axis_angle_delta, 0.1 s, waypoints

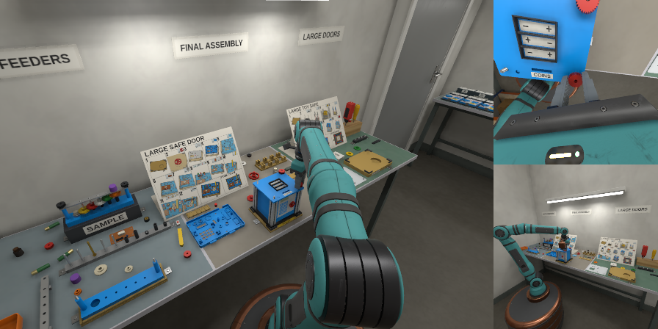R 281 -280 169, 0 0 -100, 14 -99 0, 24. Base. Camera -91 412 771, 57 -60 -56, -72 -69 1

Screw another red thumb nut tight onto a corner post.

position: 0.0 0.0 0.1; rotation: 0.00 0.00 -1.00 46.4; gripper: 0.0
base: 0.0 0.0 0.0
